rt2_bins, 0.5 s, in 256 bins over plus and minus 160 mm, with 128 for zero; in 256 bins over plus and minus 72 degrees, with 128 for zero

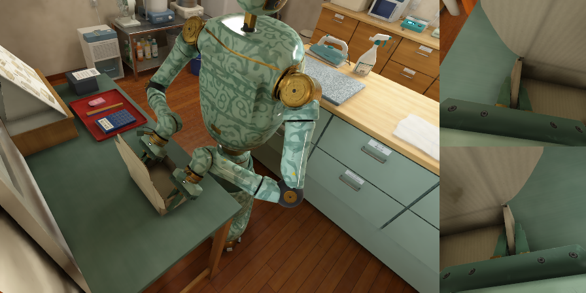R 466 -83 33, 71 -2 -71, -3 -100 0, 10. L 471 126 32, 71 -1 -70, -2 -100 -1, 9. Base. Camera 712 505 785, -54 -45 -71, -73 68 12

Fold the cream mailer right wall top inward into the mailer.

0 128 128 128 129 127 128 199 128 128 128 128 128 128 201 128 128 128
